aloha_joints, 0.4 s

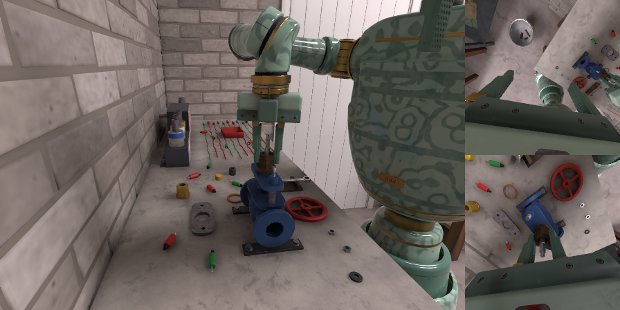R joints 109 22 -97 95 -115 104 -10, 497 -68 166, 0 0 -100, -75 66 0, 27. L joints 133 39 -99 86 162 -131 95, 513 231 356, 0 0 -100, 0 -100 0, 110. Torso joints 269. Base. Camera 771 288 334, -45 -82 -35, -88 48 0
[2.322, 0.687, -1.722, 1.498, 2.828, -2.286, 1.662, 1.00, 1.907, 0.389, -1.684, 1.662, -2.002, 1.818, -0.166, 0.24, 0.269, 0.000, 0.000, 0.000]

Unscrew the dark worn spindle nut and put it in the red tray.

[2.322, 0.687, -1.721, 1.497, 2.828, -2.286, 1.662, 1.00, 1.981, 0.376, -1.777, 1.665, -1.907, 1.727, -1.095, 0.14, 0.269, 0.000, 0.000, 0.000]
